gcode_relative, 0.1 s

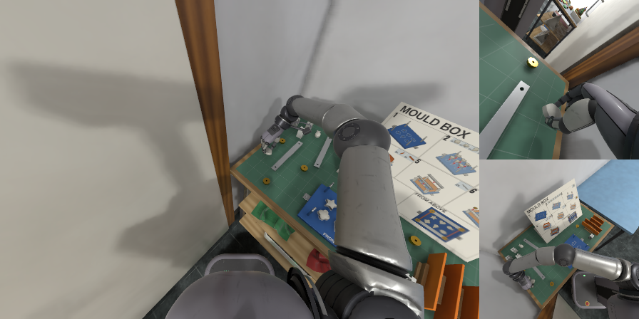R 547 -122 827, 0 0 -100, -49 87 1, 11, tips 12 23 104, 12 56 105, 5 37 57, -8 34 51. Base. Head 0 54. Camera 125 -1 1349, 58 0 -81, 0 -100 0

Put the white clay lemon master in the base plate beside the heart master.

G91 G1 X-10.4 Y-10.0 Z15.2 A0.0 B0.0 C0.0 S0.0
M100 (middle) 0.0 0.0 -1.5
M100 (ring) 0.0 0.0 -0.9
